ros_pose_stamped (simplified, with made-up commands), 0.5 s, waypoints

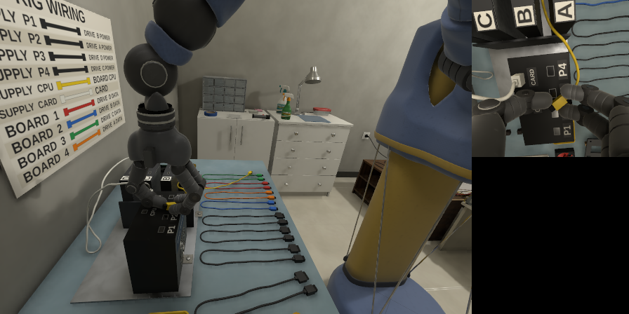R 256 -1002 947, -5 1 -100, 13 99 0, 9, tips 0 -9 159, 15 23 159, -15 23 160. Base. Camera 622 -898 1231, -91 9 -41, 6 100 7
pose: {position: {x: 0.2563, y: -1.0019, z: 0.9468}, orientation: {x: -0.063, y: -0.998, z: -0.001, w: 0.024}}
gripper: {position: 0.0095}
thumb: {thumb_x: 0.0000, thumb_y: -0.0089, thumb_z: 0.1588}
index: {index_x: 0.0152, index_y: 0.0231, index_z: 0.1595}
middle: {middle_x: -0.0152, middle_y: 0.0229, middle_z: 0.1596}
base: {forward: 0.0000, left: 0.0000, turn_left: 0.000}

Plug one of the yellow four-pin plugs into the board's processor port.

pose: {position: {x: 0.2555, y: -1.0020, z: 0.9449}, orientation: {x: -0.064, y: -0.998, z: 0.000, w: 0.024}}
gripper: {position: 0.0003}
thumb: {thumb_x: 0.0000, thumb_y: 0.0008, thumb_z: 0.1506}
index: {index_x: 0.0152, index_y: 0.0131, index_z: 0.1554}
middle: {middle_x: -0.0152, middle_y: 0.0129, middle_z: 0.1556}
